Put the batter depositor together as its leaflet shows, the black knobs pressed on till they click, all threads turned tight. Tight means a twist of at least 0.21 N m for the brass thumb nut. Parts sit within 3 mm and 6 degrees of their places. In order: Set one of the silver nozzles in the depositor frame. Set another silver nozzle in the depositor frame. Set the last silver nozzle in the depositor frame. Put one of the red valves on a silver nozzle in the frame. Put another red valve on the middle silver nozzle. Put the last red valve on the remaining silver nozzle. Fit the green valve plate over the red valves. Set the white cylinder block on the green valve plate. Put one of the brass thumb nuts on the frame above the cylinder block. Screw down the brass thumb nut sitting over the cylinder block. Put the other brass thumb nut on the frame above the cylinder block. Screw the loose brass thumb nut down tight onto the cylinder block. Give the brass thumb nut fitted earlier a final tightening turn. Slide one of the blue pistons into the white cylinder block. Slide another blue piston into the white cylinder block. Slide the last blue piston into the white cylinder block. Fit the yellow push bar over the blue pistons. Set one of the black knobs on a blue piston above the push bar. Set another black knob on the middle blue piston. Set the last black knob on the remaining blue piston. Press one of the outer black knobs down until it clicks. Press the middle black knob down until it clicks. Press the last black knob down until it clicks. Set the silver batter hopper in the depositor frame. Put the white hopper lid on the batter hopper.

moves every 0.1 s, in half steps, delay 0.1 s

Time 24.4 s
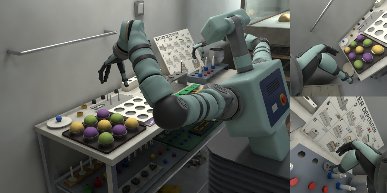C521 R582615702507600506434500575045t513510604i520569605m505568606e655584641 L471578489500600500582500443081t513510603i518411604m503410605e514577421

R511558509502502501500
R504532500
R501508498
hold
hold
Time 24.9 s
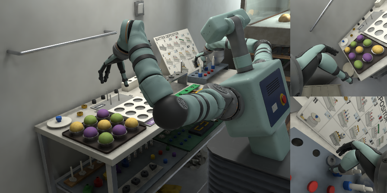C521 R585628705507600507435500576045t513510604i520569605m505568606e657587641 L471577489500600500582500443081t513510603i518411604m503410605e514577421

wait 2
R502508497
R500516496501500498500
R502518497
R501514498
R501506498
